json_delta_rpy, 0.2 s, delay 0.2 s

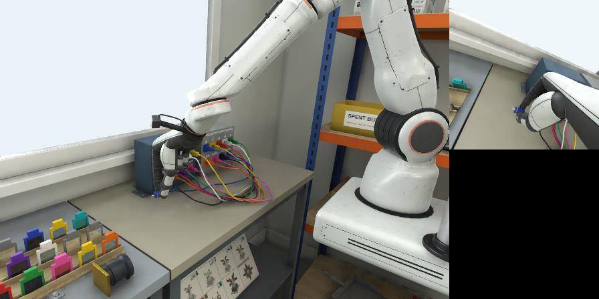R 569 292 77, 5 15 -99, 94 -34 -1, 0, tips 22 51 176, 23 81 178, 9 64 89, -15 60 79, -31 59 72. Base. Camera 6 783 427, 56 -77 -30, -79 -61 6

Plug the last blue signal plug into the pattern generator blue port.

{"arm": {"position": {"x": -2.3, "y": -14.5, "z": 15.9}, "rotation": {"roll": -0.2, "pitch": -0.2, "yaw": -8.3}, "thumb": {"thumb_x": 0.1, "thumb_y": 2.2, "thumb_z": -0.9}, "index": {"index_x": 0.5, "index_y": -2.0, "index_z": -1.0}}}
